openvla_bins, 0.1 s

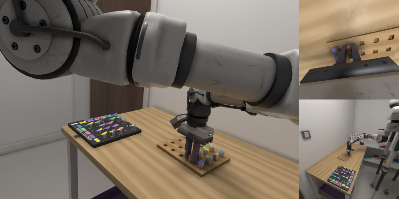R 142 195 650, -8 96 27, -63 -26 73, 17. Base. Camera 382, 9 -96 -27

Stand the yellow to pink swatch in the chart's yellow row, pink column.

128 128 128 128 128 128 20 128 128 128
